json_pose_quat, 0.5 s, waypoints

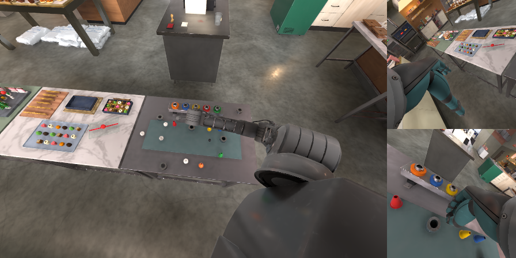R 415 -451 90, 0 0 -100, 30 -96 0, 10, tips 15 34 124, 24 57 125, 6 60 125, -10 42 57. L 553 293 437, 0 0 -100, -100 0 0, 96, tips 15 12 123, 21 -106 124, 4 -106 125, -13 -107 122. Base. Head -60 62. Camera 192 -56 819, 24 -41 -88, -86 -50 0
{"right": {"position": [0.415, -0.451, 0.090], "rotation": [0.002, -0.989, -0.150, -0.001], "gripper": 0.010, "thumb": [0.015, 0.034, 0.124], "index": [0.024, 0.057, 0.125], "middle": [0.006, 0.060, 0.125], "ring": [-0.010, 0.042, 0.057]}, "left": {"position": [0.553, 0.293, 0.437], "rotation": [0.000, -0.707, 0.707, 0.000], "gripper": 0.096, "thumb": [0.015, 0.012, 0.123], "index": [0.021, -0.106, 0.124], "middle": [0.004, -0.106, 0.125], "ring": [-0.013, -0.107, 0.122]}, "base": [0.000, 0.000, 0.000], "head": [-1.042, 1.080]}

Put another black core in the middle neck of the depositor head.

{"right": {"position": [0.463, -0.551, 0.105], "rotation": [0.000, -0.998, -0.062, -0.002], "gripper": 0.000, "thumb": [0.017, 0.045, 0.121], "index": [0.023, 0.052, 0.124], "middle": [0.006, 0.056, 0.123], "ring": [-0.010, 0.043, 0.056]}, "left": {"position": [0.553, 0.292, 0.437]}, "head": [-1.041, 1.080]}
